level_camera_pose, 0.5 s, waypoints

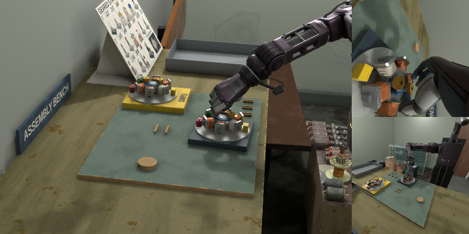R 131 658 1419, -42 84 35, -64 0 -77, 18, tips 14 18 91, 14 61 92, 5 37 62, -8 34 55, -17 33 50. Base. Camera 734, 1 43 90, 100 -3 0
R533665605458584535436500423018t500500500i500500500m500500500r500500500l500500500 B500500500

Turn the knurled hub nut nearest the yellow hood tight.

R536663604446584507488501401018i500499500r500500501
